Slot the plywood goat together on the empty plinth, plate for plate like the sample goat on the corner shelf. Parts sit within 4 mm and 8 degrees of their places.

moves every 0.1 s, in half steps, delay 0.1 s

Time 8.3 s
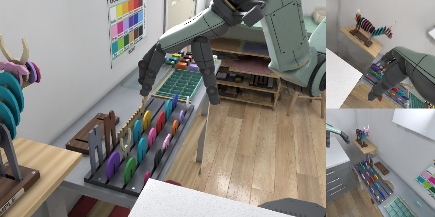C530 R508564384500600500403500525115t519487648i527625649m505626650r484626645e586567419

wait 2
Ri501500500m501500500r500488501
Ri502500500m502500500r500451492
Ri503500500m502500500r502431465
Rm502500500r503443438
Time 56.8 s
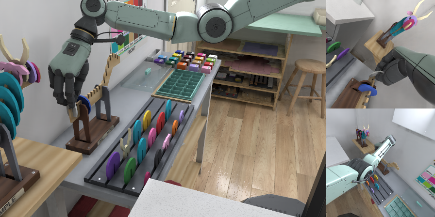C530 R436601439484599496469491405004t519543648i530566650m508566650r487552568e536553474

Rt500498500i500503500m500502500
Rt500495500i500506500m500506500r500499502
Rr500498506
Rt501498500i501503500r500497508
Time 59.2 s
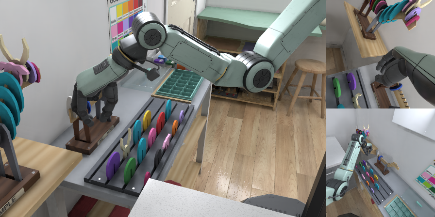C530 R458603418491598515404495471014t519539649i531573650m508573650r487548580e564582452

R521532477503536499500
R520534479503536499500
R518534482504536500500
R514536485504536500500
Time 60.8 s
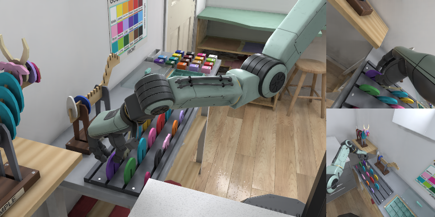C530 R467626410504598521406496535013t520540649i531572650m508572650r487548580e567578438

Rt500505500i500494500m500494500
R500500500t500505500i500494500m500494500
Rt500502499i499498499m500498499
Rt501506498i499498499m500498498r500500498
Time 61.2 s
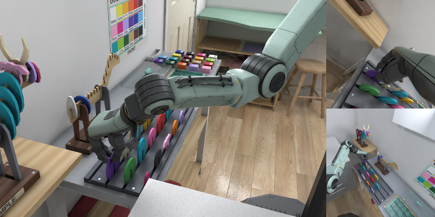C530 R467626410504598521406496535003t519544649i531565651m508566651r487548580e567578438

Rt501510496i499497498m500497497r500500496
R500498500t501510496i499496498m499496497
R500480500500498500500t501510497i499494498m499494498r500500496
R500456500500494500500r500500497
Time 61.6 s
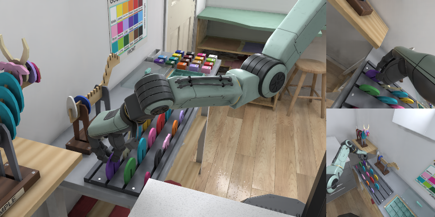C530 R467626410504598521406496534002t520545648i531566650m508566650r487548576e567578438

R500444504500484500500r500500497
R499442506500472500500i499495498r500501497
R497442510500466500500
R494442515500464500500r500501497
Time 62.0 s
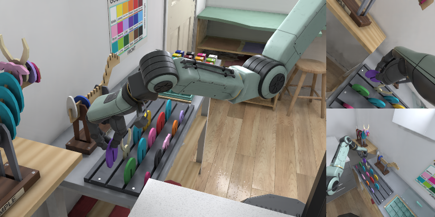C530 R467615410501598521403496522001t519545648i531565650m508565650r487549572e568580440

R493446519500464500500
R491446522500464500500r500501497
R489450526498464499500
R487452529498464499500
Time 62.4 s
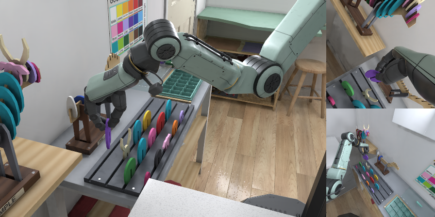C530 R465601415494598520401495490001t519545648i531565650m508565650r487550568e568582446

R486456536500464500500r499502499
R484458539500464500500
R481462542498464499500
R480466544498464499500
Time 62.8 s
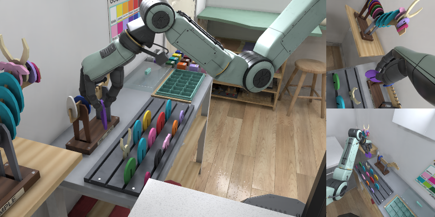C530 R462592421489598518406495466001t519545648i531565650m508565650r486552567e564581452

R480470548500464500500
R479472550500464500500
R478476552499464497500
R478480552499464497500
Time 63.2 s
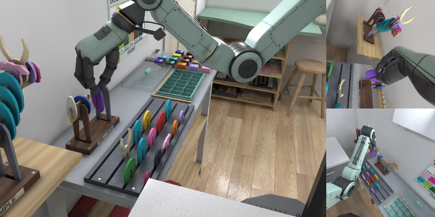C530 R456585433484598514422495438001t519545648i531565650m508565650r486552567e557578461

R475484553498464499500
R475488553498464499500
R476490555500464500500
R476494555500464500500
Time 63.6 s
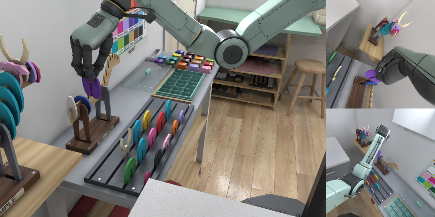C530 R451581444481598508443496418001t519545648i531565650m508565650r486552567e549571471

R475500557498466499500
R473506556498466499500
R482522540500476500500
R492534520
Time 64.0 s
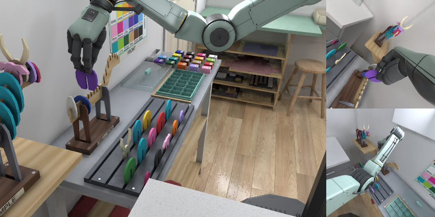C530 R445582457480598503466495406001t519545648i531565650m508565650r486552567e542562480

R498528508
hold
hold
R500502500499500502500
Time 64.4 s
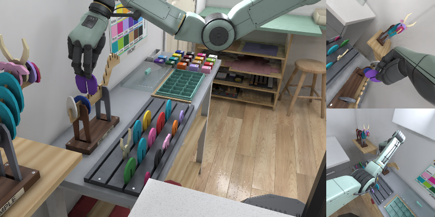C530 R445587458480598502468496406001t519545648i531565650m508565650r486552567e541561482

R501506498498500504500
R501512498
R501520498
R500526500
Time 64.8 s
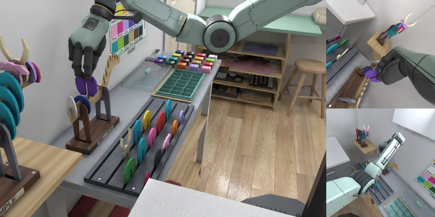C530 R445589458478598502468494406001t519545648i531565650m508565650r486552567e543563482

R500524500
R500514500
hold
hold
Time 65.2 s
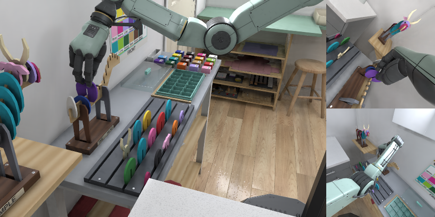C530 R445593458478598502468494406001t519545648i531565650m508565650r486552567e544564482

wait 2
R500510500
R502520501
R502526501
R499528502
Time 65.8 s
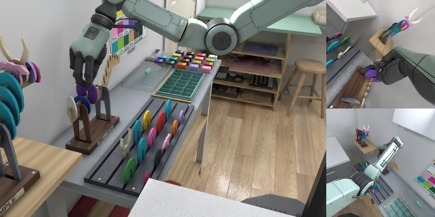C530 R445595458478598502468494406001t519545648i531565650m508565650r486552567e544565482

R500530500
R500528500
R500516500
hold
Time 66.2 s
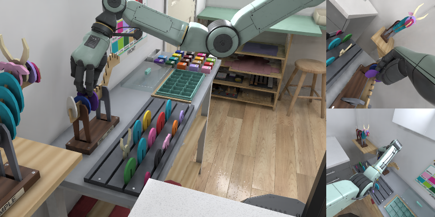C530 R445602458478598502468494406001t519545648i531565650m508565650r486552567e545567482

hold
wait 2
Rt500505498i499498499m500497498
Rt499500500i500499500m500499500
Rt500499500i500501500m500501500
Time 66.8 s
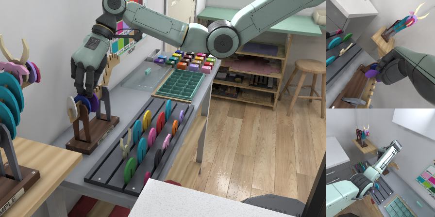C530 R445602458478598502468494406002t519544648i531565650m508566650r486552567e546567482

hold
Rt500499500i500501500m500501500
Ri500502500m500502500
Rt500495500i500505500m500505500r500500501
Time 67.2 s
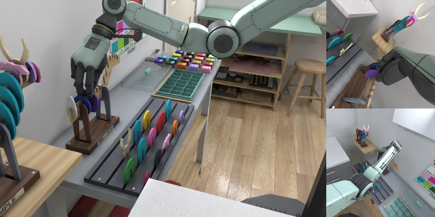C530 R445602458478598502468494406005t519542649i531567650m508567651r486552567e546567482

Ri500506500m500506500r500498505
Rt500497500r501497508
Rt501500500m500502499r501497508
R503488499t500501500r500499506
